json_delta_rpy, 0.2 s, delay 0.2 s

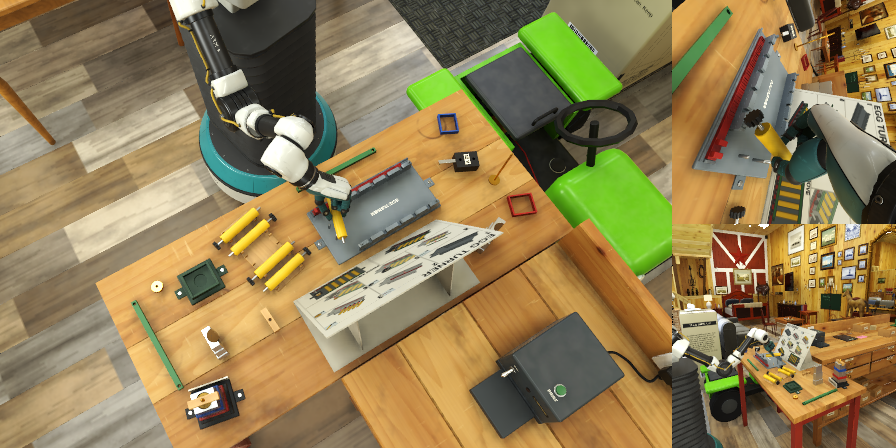R 660 -265 89, 44 -24 -87, 47 88 -1, 9, tips 15 30 124, 15 63 125, 6 44 63, -10 41 57, -22 41 52. Base. Camera 996 -631 1315, -24 26 -93, 68 73 3

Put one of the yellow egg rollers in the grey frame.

{"arm": {"position": {"x": 5.0, "y": 8.6, "z": -15.4}, "rotation": {"roll": -0.3, "pitch": 0.2, "yaw": 3.2}, "grip": 0.00}}
